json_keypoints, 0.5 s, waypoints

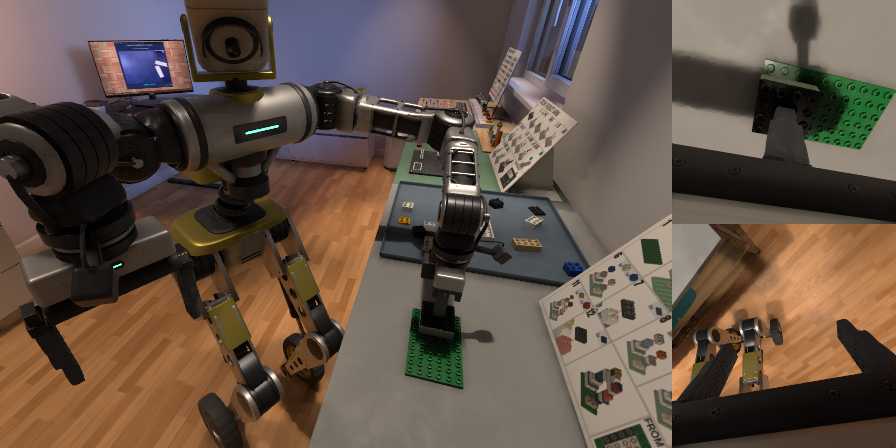R 329 -327 226, 0 0 -100, 0 -100 0, 110. L 468 122 48, 0 0 -100, 48 -88 0, 0. Base. Camera 658 -357 520, -60 61 -51, 71 70 1
{"right": {"points": [328.0, -327.4, 345.5, 328.5, -262.3, 225.6, 328.5, -392.3, 225.5]}, "left": {"points": [467.5, 121.9, 168.1, 472.8, 113.1, 48.1, 463.2, 130.6, 48.0]}, "base": [0.0, 0.0, 0.000]}

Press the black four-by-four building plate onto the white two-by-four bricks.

{"right": {"points": [331.3, -327.0, 345.1, 331.3, -262.0, 225.1, 331.4, -392.0, 225.1]}, "left": {"points": [471.3, 165.9, 196.3, 486.4, 139.4, 76.4, 456.5, 191.4, 76.2]}, "base": [0.3, -0.1, -0.001]}
